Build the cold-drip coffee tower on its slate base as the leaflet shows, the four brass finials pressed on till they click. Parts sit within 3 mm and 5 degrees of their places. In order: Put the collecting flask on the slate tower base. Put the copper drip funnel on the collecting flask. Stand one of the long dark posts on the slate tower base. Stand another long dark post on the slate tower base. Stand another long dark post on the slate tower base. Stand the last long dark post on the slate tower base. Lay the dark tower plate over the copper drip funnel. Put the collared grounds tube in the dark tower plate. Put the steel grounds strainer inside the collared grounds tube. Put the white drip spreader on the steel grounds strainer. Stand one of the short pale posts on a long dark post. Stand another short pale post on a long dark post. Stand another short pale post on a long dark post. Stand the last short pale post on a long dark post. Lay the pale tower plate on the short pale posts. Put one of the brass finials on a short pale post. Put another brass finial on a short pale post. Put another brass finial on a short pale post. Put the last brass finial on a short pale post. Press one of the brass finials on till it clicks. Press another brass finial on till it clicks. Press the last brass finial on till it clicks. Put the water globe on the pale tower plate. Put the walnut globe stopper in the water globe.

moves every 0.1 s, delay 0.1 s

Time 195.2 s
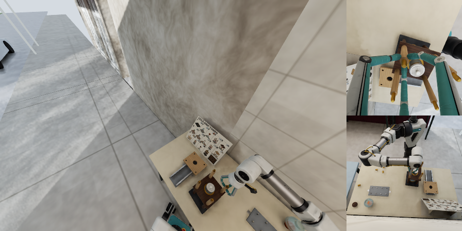C545 R587711297499600500405499468016t500485698i513507698m488507698e644652231

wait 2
Rt500514496i480488491m519488492
R498500500t500506499i491494497m509495497
Rt500500499i500500501m500501500
Rt500499500i501501500m499501500
R499499500t500499500i501501500m499501500
R499496499t500498500i501501499m498501500
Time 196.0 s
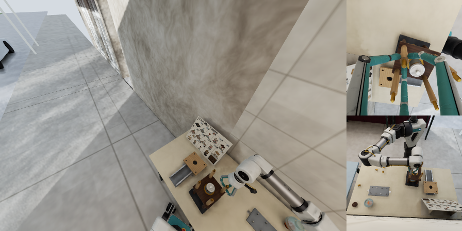C545 R587711297499600500405499468021t500483699i515508699m486508699e644652231

R498485499t500497500i503502500m497501500
R498473499500499500500t500490500i509505500m491505500
R498461501500495500500t500485501i513508501m486508501
R500458503500489500500t500482501i516510501m484510501
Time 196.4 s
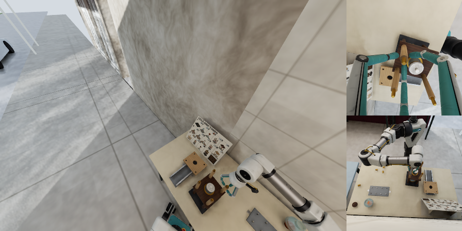C545 R587704297499600501406499467041t500472699i523513699m477513699e643649231

R507474514500478500500t500482500i516510500m484510500
R515496527500469500500t500482500i516509500m484509500
R523518538500463500500t500486500i513508500m487508500
R527530544500461499500
